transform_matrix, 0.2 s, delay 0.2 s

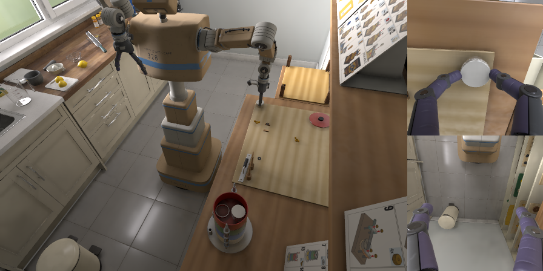R 344 -29 393, 0 0 -100, 0 100 0, 126, tips 0 -74 146, 0 74 147. L 3 552 47, 0 0 -100, -100 -8 0, 41, tips 0 29 145, 0 -28 146. Base. Camera 1119 637 957, -62 -27 -74, -32 94 -7
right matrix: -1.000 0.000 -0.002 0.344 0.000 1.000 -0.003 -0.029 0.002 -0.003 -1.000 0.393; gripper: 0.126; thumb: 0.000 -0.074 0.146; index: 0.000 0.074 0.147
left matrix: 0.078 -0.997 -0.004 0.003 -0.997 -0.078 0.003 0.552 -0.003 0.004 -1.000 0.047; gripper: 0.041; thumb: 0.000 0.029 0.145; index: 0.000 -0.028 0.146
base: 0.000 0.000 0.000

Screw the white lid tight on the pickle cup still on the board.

right matrix: -1.000 0.000 -0.003 0.344 0.000 1.000 -0.004 -0.030 0.003 -0.004 -1.000 0.393
left matrix: 0.051 -0.999 -0.005 0.004 -0.999 -0.051 0.004 0.551 -0.004 0.005 -1.000 0.038; gripper: 0.026; thumb: 0.000 -0.001 0.133; index: 0.000 0.016 0.124
